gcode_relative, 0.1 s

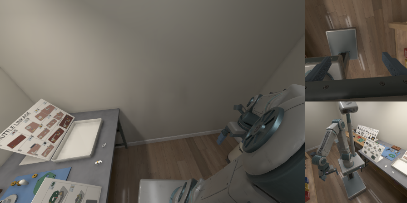R 276 -221 335, 0 0 -100, 0 -100 0, 110. Base. Camera 11 152 787, 78 1 -62, 2 -100 0

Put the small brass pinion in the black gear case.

M100 (base) 1.2 0.0 0.3
